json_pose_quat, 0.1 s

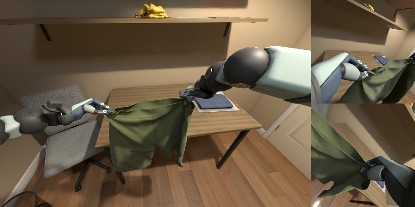R 482 -162 1130, 1 6 -100, 100 0 1, 0, tips 19 56 96, 17 69 108, 4 34 103, -11 56 102. L 480 142 1134, 1 -91 -42, -100 0 -1, 0, tips 9 -33 105, 18 -40 105, 3 -43 107, -11 -39 102. Base. Head -5 38. Camera 140 -7 1424, 78 -7 -62, -8 -100 0
{"right": {"position": [0.482, -0.162, 1.130], "rotation": [0.020, -0.707, -0.706, -0.024], "gripper": 0.000, "thumb": [0.019, 0.056, 0.096], "index": [0.017, 0.069, 0.108], "middle": [0.004, 0.034, 0.103], "ring": [-0.011, 0.056, 0.102]}, "left": {"position": [0.480, 0.142, 1.134], "rotation": [0.377, 0.596, -0.597, 0.383], "gripper": 0.000, "thumb": [0.009, -0.033, 0.105], "index": [0.018, -0.040, 0.105], "middle": [0.003, -0.043, 0.107], "ring": [-0.011, -0.039, 0.102]}, "base": [0.000, 0.000, 0.000], "head": [-0.085, 0.662]}

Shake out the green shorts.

{"right": {"position": [0.482, -0.162, 1.091], "rotation": [-0.002, -0.709, -0.705, 0.003], "thumb": [0.016, 0.064, 0.090], "index": [0.017, 0.064, 0.108], "middle": [0.004, 0.029, 0.099]}, "left": {"position": [0.482, 0.143, 1.094], "rotation": [0.377, 0.598, -0.597, 0.380], "thumb": [0.017, -0.066, 0.087], "index": [0.015, -0.020, 0.095], "middle": [0.004, -0.030, 0.100], "ring": [-0.010, -0.039, 0.103]}}
